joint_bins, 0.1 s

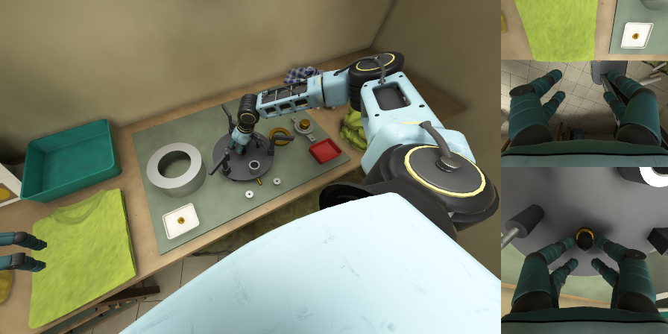R joints 81 54 -110 96 75 -52 -64, 506 -253 74, 20 8 -98, -39 92 0, 27, tips 19 -21 131, 19 22 132, -19 18 130, -19 -18 130. L joints 98 84 -84 132 -79 98 -48, 346 294 313, 0 -3 -100, -11 -99 3, 62, tips 19 39 131, 19 -39 131, -19 -39 131, -19 39 131. Torso joints 780. Base. Head -34 59. Camera 109 -38 665, 43 -29 -86, -56 -83 0

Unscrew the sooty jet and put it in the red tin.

125 124 132 126 122 116 175 59 128 128 128 128 128 128 128 128 128 128 128 128 128 128 128 128 128 128 128 142 128 128 128 128 128 128 128 128 128 128 128 128 128 128 128 128 128 128
